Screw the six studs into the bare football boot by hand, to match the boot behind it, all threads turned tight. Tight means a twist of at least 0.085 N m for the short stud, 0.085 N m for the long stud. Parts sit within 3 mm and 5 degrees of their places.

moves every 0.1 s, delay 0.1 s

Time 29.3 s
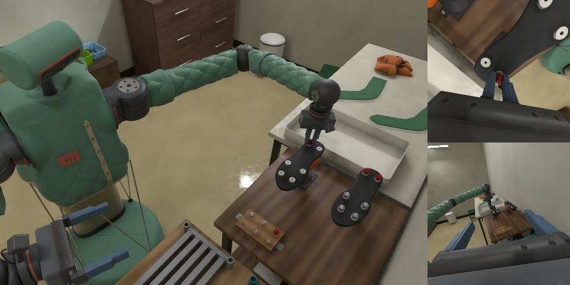C544 R454625323585507553553491416110e337724276 L587687447500600501402500519015e530660556

L499498498499558500500
L499498499499556500500
L499498499499558500500
L499498499500558500500
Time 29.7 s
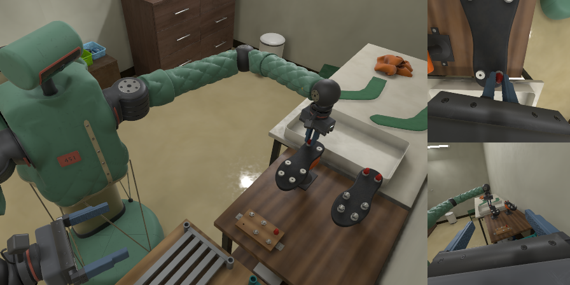C544 R454625323585507553553491416110e337724276 L588687447500600500446500584015e530660556

L498498499500558499500
L498498499499556499500
L498498499500550500500
L498498499500542500500
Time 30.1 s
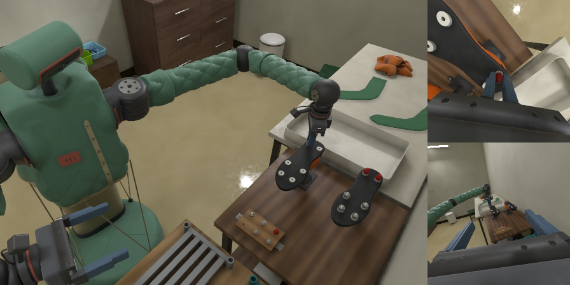C544 R454625323585507553553491416110e337724276 L588687447500600500524500597015e530661556

L498498499500530500500
L498498499500520500500
hold
L499498500500503500500
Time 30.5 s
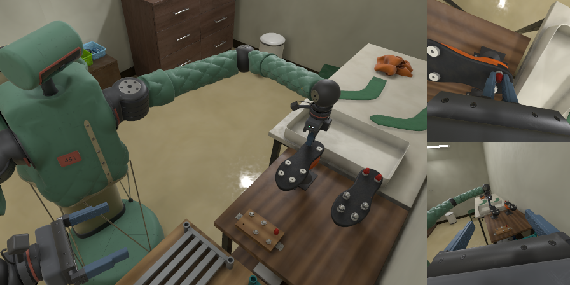C544 R454625323585507553553491416110e337724276 L588687447500600500559500581015e530661556

hold
hold
L499498500500494500510
L499498500500487500509
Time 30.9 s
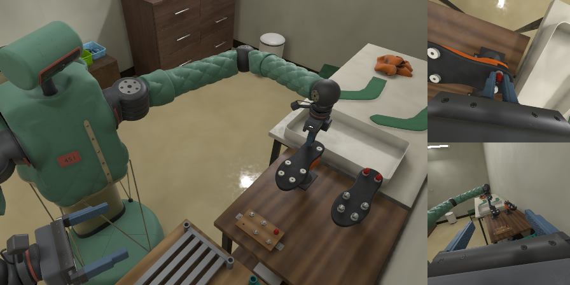C544 R454625323585507553553491416110e337724276 L588687447500600500559500580015e530661556

L498498500500476500500
L498498500500465500500
L499498500500455500500
L499498500499447500500
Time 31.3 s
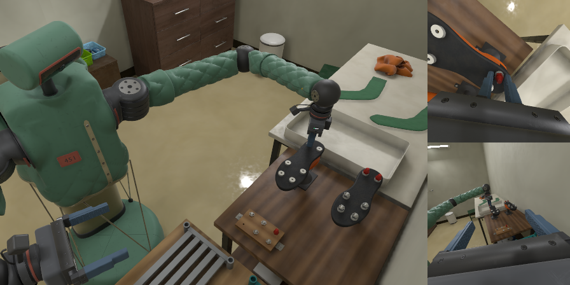C544 R454625323585507553553491416110e337724276 L587687447500600500532500595024e530661556

L499498500499444500500
L498498500500444500500
L498498500500443500500
L499498500500443500500
